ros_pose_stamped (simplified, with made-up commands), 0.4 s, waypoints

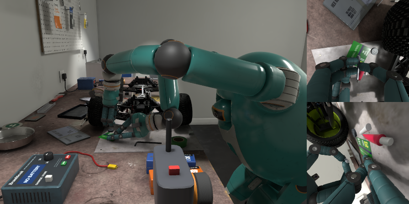R 579 48 897, 89 -33 -30, -16 39 -90, 0, tips 0 22 143, 12 20 157, -12 25 158. L 591 23 913, 8 -12 -99, -18 -98 10, 0, tips 0 10 129, 12 -7 130, -12 -7 130. Camera 472 866 1223, -5 -97 -26, -100 5 0
right_pose: {position: {x: 0.5789, y: 0.0479, z: 0.8969}, orientation: {x: -0.353, y: 0.727, z: -0.423, w: 0.410}}
right_gripper: {position: 0.0000}
right_thumb: {thumb_x: 0.0000, thumb_y: 0.0222, thumb_z: 0.1430}
right_index: {index_x: 0.0115, index_y: 0.0201, index_z: 0.1575}
right_middle: {middle_x: -0.0115, middle_y: 0.0247, middle_z: 0.1579}
left_pose: {position: {x: 0.5911, y: 0.0230, z: 0.9129}, orientation: {x: 0.994, y: -0.086, z: 0.045, w: 0.055}}
left_gripper: {position: 0.0004}
left_thumb: {thumb_x: 0.0000, thumb_y: 0.0101, thumb_z: 0.1293}
left_index: {index_x: 0.0115, index_y: -0.0073, index_z: 0.1302}
left_middle: {middle_x: -0.0115, middle_y: -0.0075, middle_z: 0.1300}

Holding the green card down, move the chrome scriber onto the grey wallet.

right_pose: {position: {x: 0.5786, y: 0.0478, z: 0.8955}, orientation: {x: -0.353, y: 0.728, z: -0.423, w: 0.409}}
right_thumb: {thumb_x: 0.0000, thumb_y: 0.0361, thumb_z: 0.1334}
right_index: {index_x: 0.0115, index_y: 0.0093, index_z: 0.1555}
right_middle: {middle_x: -0.0115, middle_y: 0.0151, middle_z: 0.1569}
left_pose: {position: {x: 0.6590, y: 0.0294, z: 0.9125}, orientation: {x: 0.965, y: 0.235, z: 0.070, w: 0.088}}
left_gripper: {position: 0.0000}
left_thumb: {thumb_x: 0.0000, thumb_y: 0.0052, thumb_z: 0.1263}
left_index: {index_x: 0.0115, index_y: -0.0033, index_z: 0.1282}
left_middle: {middle_x: -0.0115, middle_y: -0.0036, middle_z: 0.1283}
